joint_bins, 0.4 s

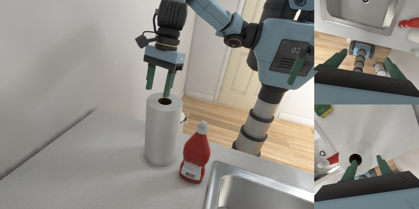R joints -41 134 28 84 119 -64 34, 520 -419 254, 19 -5 -98, -28 -96 -1, 58. L joints 112 10 -88 83 111 -98 75, 422 -11 328, 0 0 -100, 0 -100 0, 110. Torso joints 376. Camera 982 -241 506, -79 -30 -53, -39 92 6

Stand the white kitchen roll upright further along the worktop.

114 128 127 127 124 142 129 134 128 128 128 128 128 128 128 255 128
